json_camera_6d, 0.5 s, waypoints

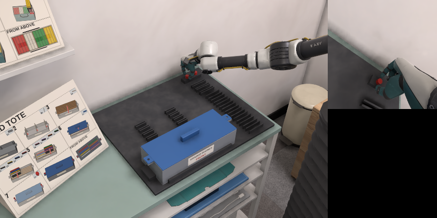R 109 -161 1767, -2 71 70, -57 -59 57, 14, tips 15 26 124, 15 67 126, 6 44 74, -10 40 66, -22 39 60. Base. Camera 1106, -1 -75 -67
{"arm": {"position": [0.109, -0.161, 1.767], "rotation": [-0.820, 0.388, -0.422, -0.572, -0.585, 0.574], "gripper": 0.014, "thumb": [0.015, 0.026, 0.124], "index": [0.015, 0.067, 0.126], "middle": [0.006, 0.044, 0.074], "ring": [-0.010, 0.040, 0.066], "little": [-0.022, 0.039, 0.060]}, "base": [0.000, 0.000, 0.000]}

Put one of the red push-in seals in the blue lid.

{"arm": {"position": [0.109, -0.160, 1.768], "rotation": [-0.815, 0.392, -0.426, -0.578, -0.584, 0.570], "gripper": 0.014, "thumb": [0.015, 0.026, 0.125], "index": [0.015, 0.067, 0.126], "middle": [0.006, 0.044, 0.075], "ring": [-0.010, 0.040, 0.065], "little": [-0.021, 0.039, 0.060]}, "base": [-0.001, 0.000, 0.000]}
